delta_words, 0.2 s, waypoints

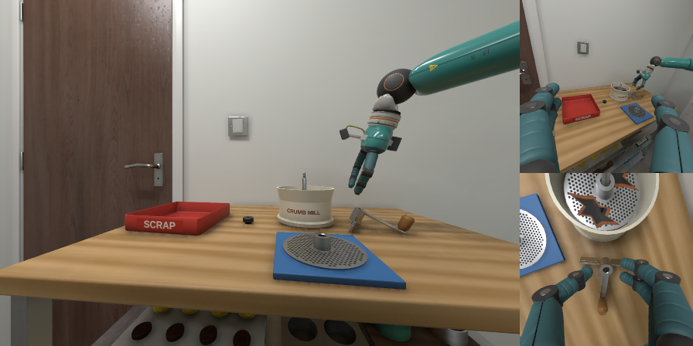R 248 33 439, -23 94 24, 42 -13 90, 38, tips 0 -28 145, 12 27 146, -12 27 147. L -308 -178 145, 59 7 81, 81 -8 -58, 126, tips 0 75 145, 12 -74 147, -12 -74 147. Base. Head -25 0. Camera 141, 0 0 100, 100 0 0

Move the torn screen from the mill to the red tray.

R left 33 up 35 away 16 cw 16 tipleft 2 open 1t500500500i500500500m500500500 L left 1 away 1 B500500500 E500500
